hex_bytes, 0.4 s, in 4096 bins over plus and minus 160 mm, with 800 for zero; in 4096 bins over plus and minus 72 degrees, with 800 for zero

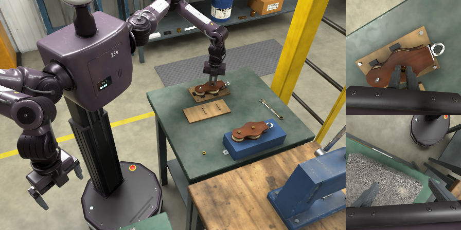R -317 735 412, 0 100 0, 61 0 79, 110. L 211 996 1197, 0 100 0, 98 0 -18, 12. Base. Camera 1058, 0 72 69, 100 0 0

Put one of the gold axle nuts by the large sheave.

8008008008008008000007FB7FD804804803D96FFF800800800
